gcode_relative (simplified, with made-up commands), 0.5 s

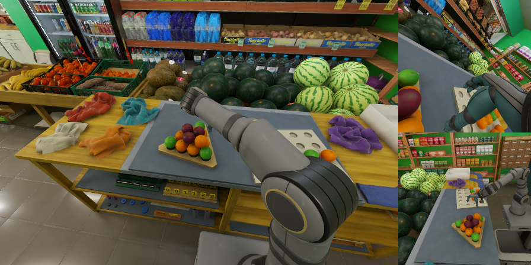R 499 165 181, 14 -10 -99, 80 -58 17, 74, tips 13 -4 105, 18 82 105, 3 82 105. Base. Camera 21 171 577, 72 10 -69, 14 -99 0

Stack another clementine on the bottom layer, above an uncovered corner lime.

G91 G1 X-21.0 Y-118.7 Z-5.4 A1.4 B1.4 C-3.3 S73.5
